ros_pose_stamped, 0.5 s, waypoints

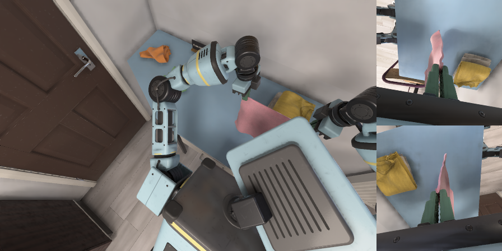R 508 -71 1126, 0 19 -98, -100 0 0, 5. L 505 173 1128, 1 -19 -98, 100 0 1, 4. Base. Camera 109 86 1746, 25 30 -92, 58 -81 -10
right_pose: {position: {x: 0.5084, y: -0.0713, z: 1.1259}, orientation: {x: -0.702, y: 0.705, z: 0.070, w: 0.067}}
right_gripper: {position: 0.0051}
left_pose: {position: {x: 0.5050, y: 0.1734, z: 1.1276}, orientation: {x: 0.703, y: 0.705, z: -0.065, w: 0.069}}
left_gripper: {position: 0.0043}
base: {forward: 0.0000, left: 0.0000, turn_left: 0.000}

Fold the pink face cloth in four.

right_pose: {position: {x: 0.5593, y: -0.1033, z: 1.1295}, orientation: {x: -0.703, y: 0.708, z: 0.050, w: 0.053}}
right_gripper: {position: 0.0054}
left_pose: {position: {x: 0.5585, y: 0.1570, z: 1.1300}, orientation: {x: 0.705, y: 0.705, z: -0.050, w: 0.057}}
left_gripper: {position: 0.0050}
base: {forward: 0.0002, left: 0.0001, turn_left: 0.000}
